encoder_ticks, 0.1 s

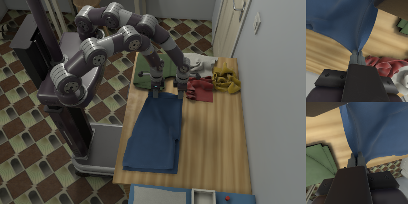R joints -37 61 18 77 -15 30 51, 412 43 910, 0 -16 -99, 0 -99 16, 10. L joints -13 69 17 56 14 36 -172, 553 47 913, 0 -15 -99, -11 98 -15, 5. Torso joints 871. Base. Camera 496 -846 2140, -6 56 -83, 99 10 -1
1622,2747,2252,2927,1879,2389,2623,10,1905,2833,2243,2688,2209,2463,87,5,871,0,0,2048

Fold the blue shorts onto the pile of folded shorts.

1621,2762,2242,2925,1879,2387,2625,5,1905,2844,2242,2678,2210,2461,85,4,881,0,0,2048
